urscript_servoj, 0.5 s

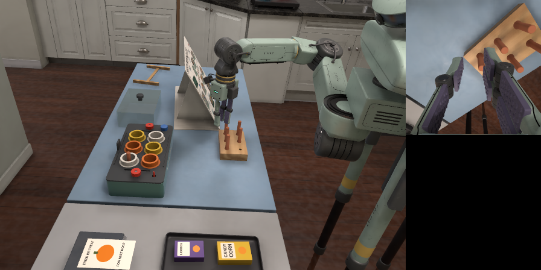R joints 89 107 -74 122 -67 93 66, 577 -154 151, 1 0 -100, -49 -87 0, 26. Torso joints 604. Base. Camera 447 785 710, 17 -82 -55, -97 -23 5
servoj([1.5483, 1.8753, -1.2926, 2.1260, -1.1734, 1.6310, 1.1457])
rq_move(199)
set_torso([0.604])
set_base([0.000, 0.000, 0.0000])

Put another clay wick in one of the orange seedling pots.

servoj([1.8026, 1.8054, -1.2228, 2.2104, -1.1739, 1.7019, 0.9961])
set_base([0.000, 0.000, 0.0006])
